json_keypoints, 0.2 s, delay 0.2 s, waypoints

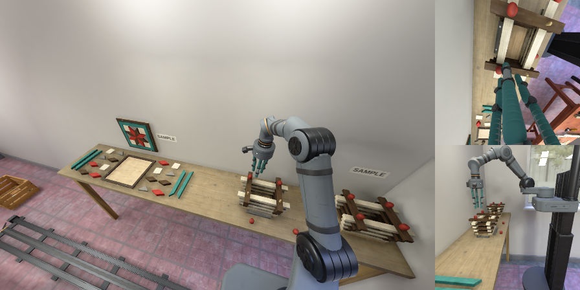R 591 123 239, 0 0 -100, -55 -83 0, 35. Base. Camera 22 193 867, 74 21 -64, 27 -96 0
{"arm": {"points": [590.8, 123.6, 359.3, 606.6, 146.3, 239.3, 576.1, 100.4, 239.3]}, "base": [0.0, 0.0, 0.000]}

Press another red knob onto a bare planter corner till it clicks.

{"arm": {"points": [532.0, 28.6, 357.1, 541.7, 53.9, 237.0, 522.0, 2.5, 237.2]}, "base": [0.0, -0.5, 0.000]}
